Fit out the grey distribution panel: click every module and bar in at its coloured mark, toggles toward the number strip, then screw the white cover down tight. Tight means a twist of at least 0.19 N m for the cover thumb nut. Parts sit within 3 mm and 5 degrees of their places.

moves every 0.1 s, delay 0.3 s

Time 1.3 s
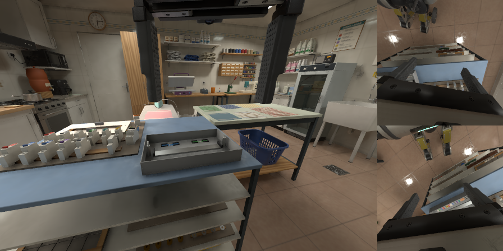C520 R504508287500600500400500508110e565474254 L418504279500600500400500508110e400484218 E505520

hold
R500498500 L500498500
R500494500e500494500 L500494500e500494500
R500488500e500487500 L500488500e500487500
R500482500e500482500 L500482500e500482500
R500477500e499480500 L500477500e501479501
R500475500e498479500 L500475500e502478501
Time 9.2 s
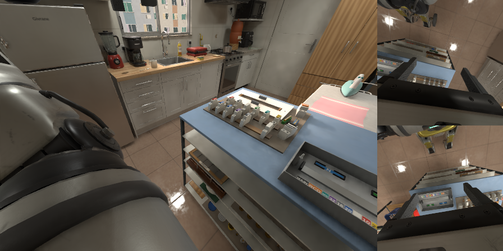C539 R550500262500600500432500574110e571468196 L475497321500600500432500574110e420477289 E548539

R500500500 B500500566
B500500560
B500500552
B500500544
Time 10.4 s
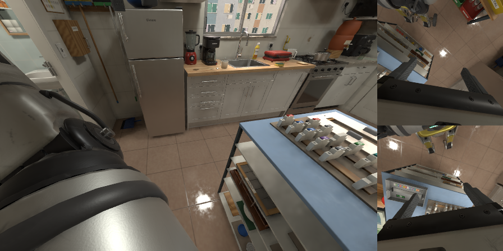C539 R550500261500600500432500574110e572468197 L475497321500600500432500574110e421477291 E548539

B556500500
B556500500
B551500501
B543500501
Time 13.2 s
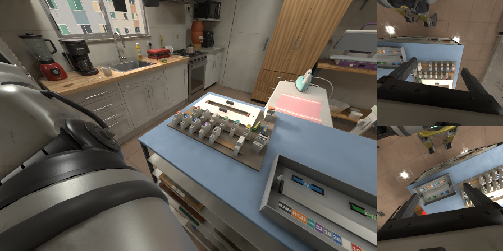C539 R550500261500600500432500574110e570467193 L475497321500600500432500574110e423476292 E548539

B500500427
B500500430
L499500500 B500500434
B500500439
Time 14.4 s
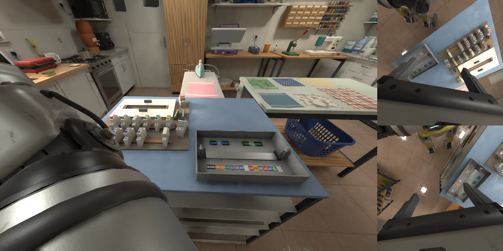C539 R550500261500600500432500574110e570467195 L475497321500600500432500574110e421477290 E548539

hold
hold
hold
hold
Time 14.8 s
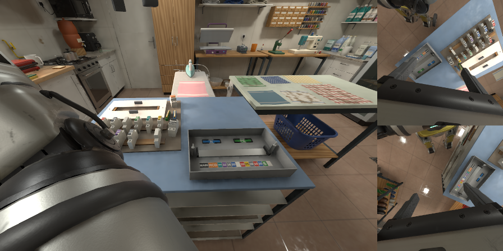C539 R550500261500600500432500574110e570467196 L475497321500600500432500574110e420477289 E548539

hold
R500503500e500503500 L500503500e500503500
R500509500e500509500 L500509500e500509500
R500512500e500512500 L500512500e500512500
R500508500e500509500 L500508500e500509500
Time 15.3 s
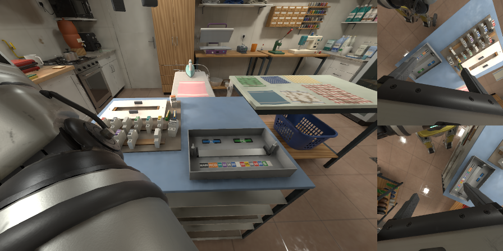C539 R550501261500600500432500574110e570467196 L475497321500600500432500574110e420477290 E548539

hold
hold
hold
hold
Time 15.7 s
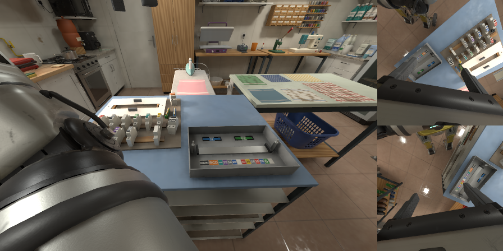C539 R550500261500600500432500574110e570468196 L475497321500600500432500574110e420477290 E548539

L500500501
L498500505500498498500
L494499511501496495500
L490499519502493492500
L485500527502490490500
L481502535501488487500
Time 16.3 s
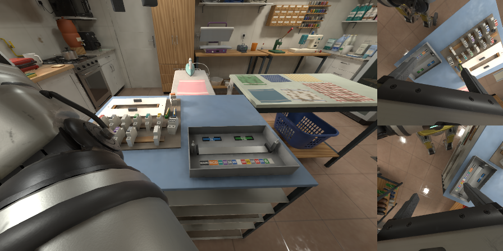C539 R550500261500600500432500574110e570467196 L474497324504600501430502572110e418478290 E548539

L476505542501485485500
L471510549501482484500
L468516555500480484500
L466525560498479484500
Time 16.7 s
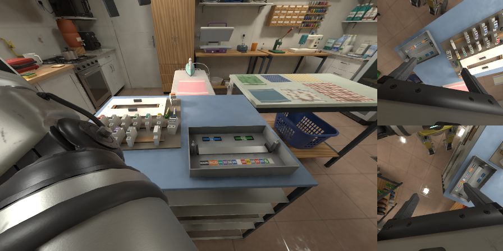C539 R550500261500600500432500574110e570467196 L465498339522597505420516558110e411487295 E548539

L466536563497478485500e487541524
L468548565496477487500e492543528
L474558565494478490500e499544530
L482567563493479493500e505543531
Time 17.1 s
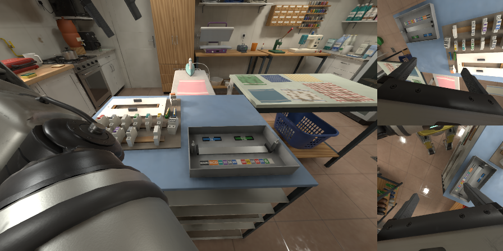C539 R550501261500600500432500574110e571468196 L448511368545588514412541525110e404503304 E548539

L492573559492481497500e512541531
L501575555492483501500e521538535
L510574550493485504500e526533533
L518570544495488507500e531528531
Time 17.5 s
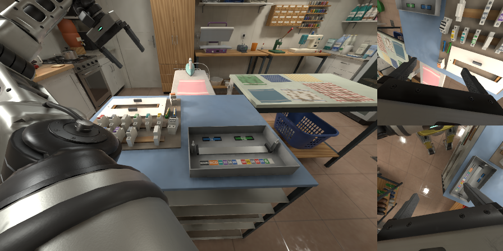C539 R550501261500600500432500574110e571467196 L442537392549585518414550497110e406522318 E548539

Re500499500 L524561539497490511500e536521530
L527551536499492513500e539515527
L529537535503494515500e541508525
L528526531505496516500e541504521
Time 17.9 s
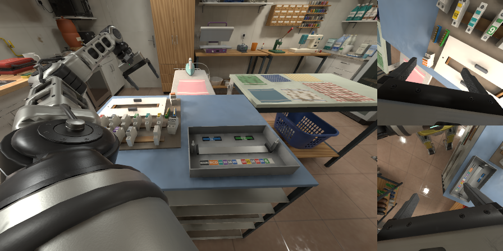C539 R550500261500600500432500574110e570467195 L449568411537591518412541476110e420535332 E548539

L525513528507497516500e539498518
L523502526508498515500e537493514
L520493525509499514500e535492510
L517487522510499513500e531491506
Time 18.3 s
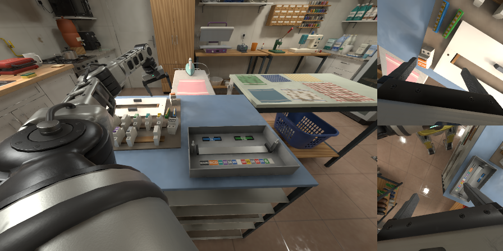C539 R550501261500600500432500574110e570468196 L462580427511596526406519472110e438537342 E548539

L514484519510500512500e525491505
L510482516509500510500e520491502
L508484512507500507500
L506488508505500504500
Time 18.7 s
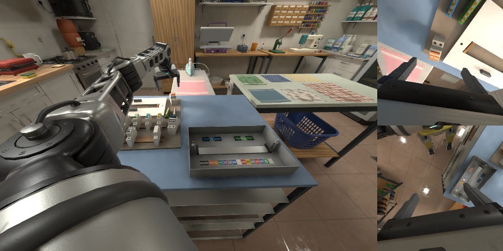C539 R550500261500600500432500574110e570467196 L469574436493592540404504473110e452532345 E548539

L503494504503500503500
L501498501
L500500500500500500500
L500500500
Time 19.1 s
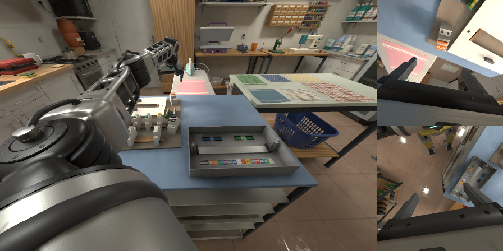C539 R550500261500600500432500574110e570467196 L471570439487588545404500473110e457530346 E548539

hold
L500504500500500500460
L500518500500500500460
L500531500500500500460
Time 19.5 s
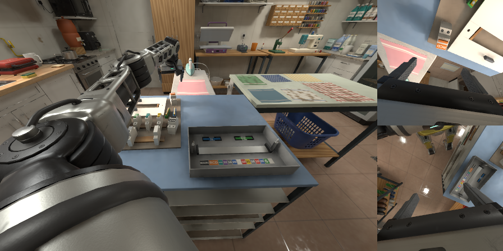C539 R550500261500600500432500574110e570467196 L471570439487588545404500473110e458530346 E548539

L500529500500500500468
L500520500
L500512500
L500507500
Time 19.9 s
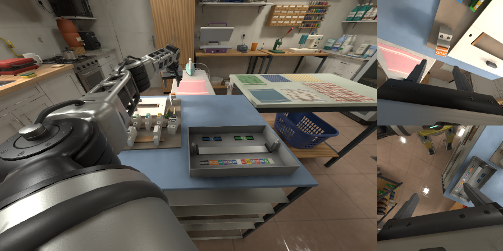C539 R550500261500600500432500574110e570467195 L471580439487588545404500473042e456535345 E548539

hold
hold
hold
hold
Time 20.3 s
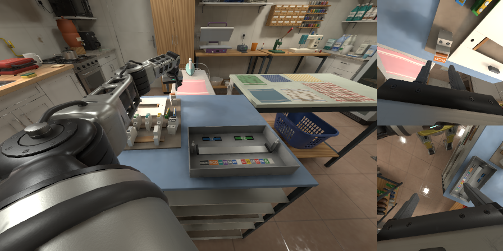C539 R550500261500600500432500574110e570467196 L471583439487588545404500473042e456536346 E548539

hold
L500517501
L501531501
L501526501
L501512501
L501504500
L500501500
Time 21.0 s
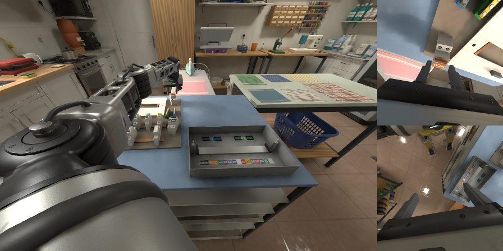C539 R550500261500600500432500574110e570467196 L471592439487588545404500473042e458540345 E548539

hold
L500500500500500499482
hold
hold
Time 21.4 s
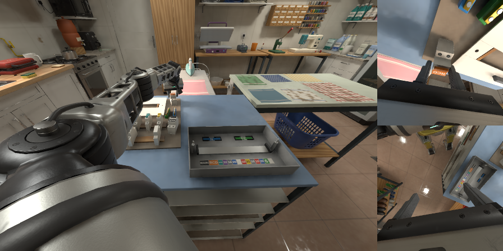C539 R550500261500600500432500574110e570467196 L471594440487588545404500473042e458541346 E548539

hold
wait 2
L499479500
L499458500
L500448500
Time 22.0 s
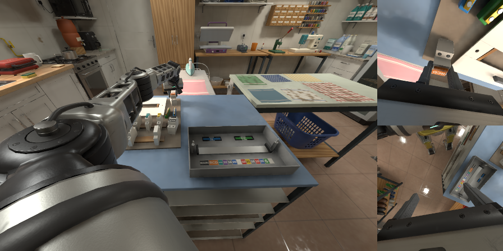C539 R550500261500600500432500574110e570467196 L471594440488588545404501473035e458541345 E548539

L502452498e502478501
L507468489500501501500e485485498
L511484479500502501500e469495495
L511491474e469499495
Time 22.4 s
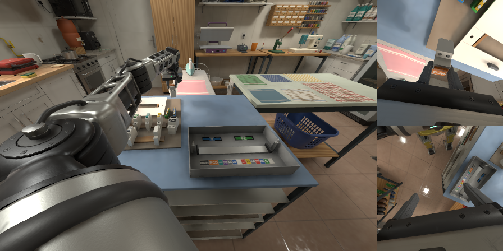C539 R550500261500600500432500574110e570467196 L471574439488588545404501473035e457532346 E548539

L514492469500502499500
L520493460500503499500
L523494453500503500500
L524495451499503500500
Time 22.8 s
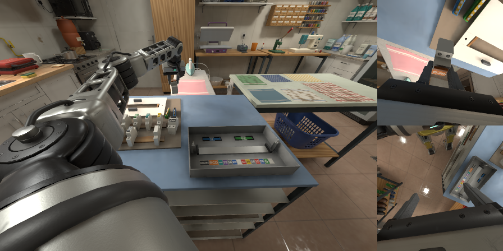C539 R550501261500600500432500574110e570467195 L477569428489588546403500475035e444531343 E548539

L524496451499503500500
L524497451
L523498451500502499500
L524499452500503499500
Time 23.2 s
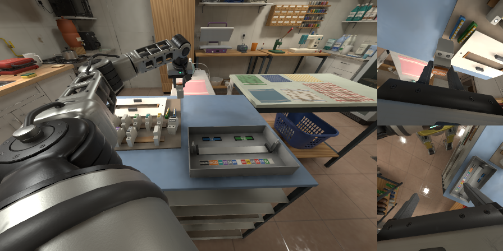C539 R550501261500600500432500574110e570467196 L487566407491588546402500480035e435532340 E548539

L524500452499503500500e502496500
L524501451499503500500
L524500451500503500500
L525502451499503500500
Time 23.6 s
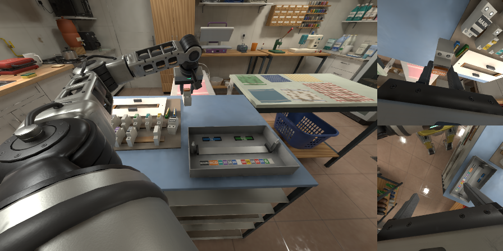C539 R550500261500600500432500574110e570467196 L499566383493588547401500485035e434531340 E548539

L525503451499503500500
L525503451500503500500
L524505452500503500500
L524507452499503499500e532495506
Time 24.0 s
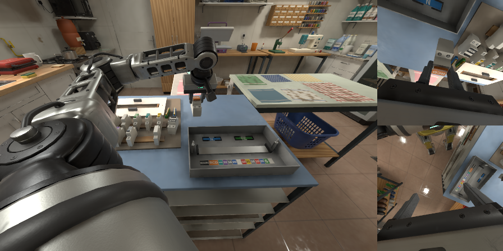C539 R550500261500600500432500574110e570467196 L508566365494588547401500489035e440531342 E548539

L522509455499503499500e532488504
L518511462500503500500e530485502
L513512474e523491501
L507510487499501500500e513498500
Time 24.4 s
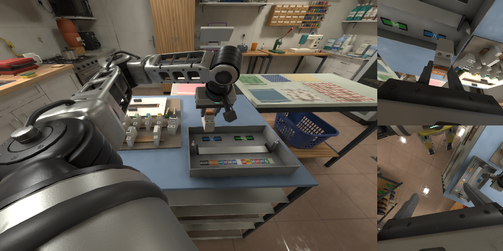C539 R550500261500600500432500574110e570467196 L519570344497588547400500493035e454528345 E548539

L502506495e504501500
L500502498
hold
hold
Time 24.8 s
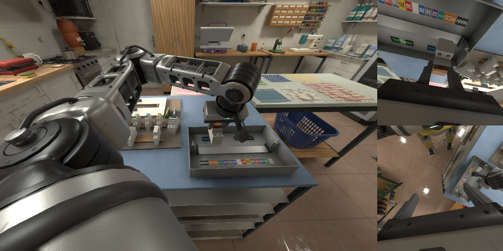C539 R550500261500600500432500574110e570467196 L522574336498589546400500495035e460526345 E548539

hold
hold
L500519500501500500500
L499537500
L499538500
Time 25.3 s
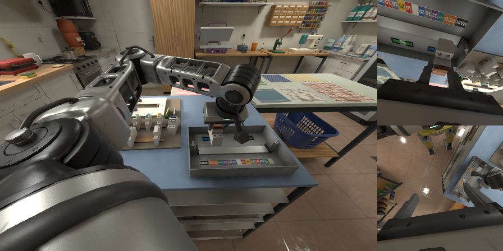C539 R550500261500600500432500574110e570467196 L522574336498589546400500495035e460526345 E548539

L499529500
L499519499500500499500e500506500
L499512499e499502500
L500509500
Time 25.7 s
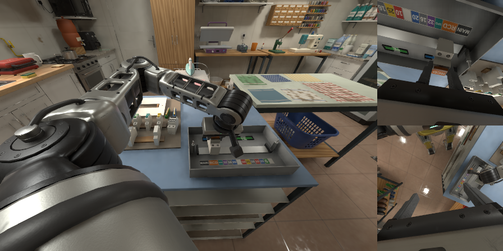C539 R550500261500600500432500574110e570467195 L522589336498588547400500495035e461534346 E548539

L500508500
L501510500
L501513500
hold
